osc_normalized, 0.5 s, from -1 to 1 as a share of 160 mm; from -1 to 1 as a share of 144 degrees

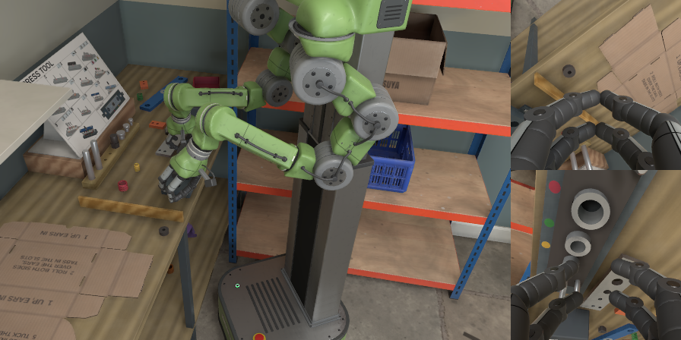R 290 -284 93, -6 -42 -91, 99 -14 0, 32, tips 18 -25 148, 18 23 148, -18 21 148, -18 -22 148. L 397 81 193, 45 -16 -88, 83 44 34, 0, tips 18 10 146, 18 -3 146, -18 -6 146, -18 7 146. Base. Camera 528 1002 985, -29 -73 -62, -94 34 3

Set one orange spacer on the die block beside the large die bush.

[0.385, -0.394, -0.102, -0.037, 0.013, -0.059, -0.24, 0.000, -0.040, -0.003, 0.000, 0.038, -0.006, 0.000, 0.044, -0.006, 0.000, -0.037, -0.004, 0.007, 0.000, -0.003, 0.000, 0.000, 0.000, 1.00, 0.000, 0.000, 0.000, 0.000, 0.000, 0.000, 0.000, 0.000, 0.000, 0.000, 0.000, 0.000, 0.000, 0.000, 0.000]
